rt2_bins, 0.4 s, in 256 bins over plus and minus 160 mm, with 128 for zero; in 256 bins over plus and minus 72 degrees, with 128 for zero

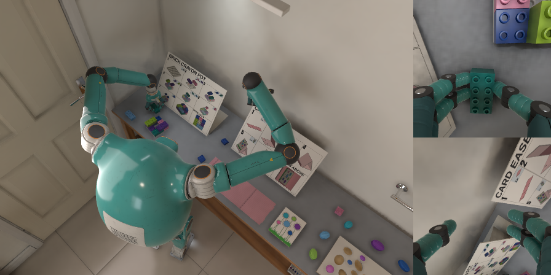R 529 -277 1166, 51 -2 -86, -85 -15 -50, 67, tips 0 -43 145, 12 41 146, -12 41 147. L 511 267 785, 0 0 -100, -84 54 0, 27, tips 0 22 145, 12 -22 146, -12 -22 146. Base. Camera -409 -407 2281, 49 18 -85, 38 -92 2

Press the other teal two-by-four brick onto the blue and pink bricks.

0 128 128 128 128 128 128 119 128 128 128 128 128 128 128 128 128 128 127 136 128 126 128 231 128 128 128 128 128 129 128 128 128 128 128 128
